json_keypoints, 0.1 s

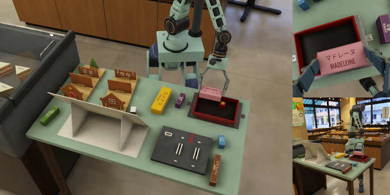R 394 153 90, 41 -15 -90, -36 -93 -1, 112. Base. Camera 1454 -210 1180, -68 1 -73, 3 100 -1
{"arm": {"points": [344.7, 170.5, 198.3, 417.6, 214.0, 90.9, 369.7, 91.2, 89.6]}, "base": [0.0, 0.0, 0.000]}

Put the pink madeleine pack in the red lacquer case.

{"arm": {"points": [345.6, 170.1, 195.4, 417.0, 209.4, 88.0, 372.2, 94.8, 86.7]}}
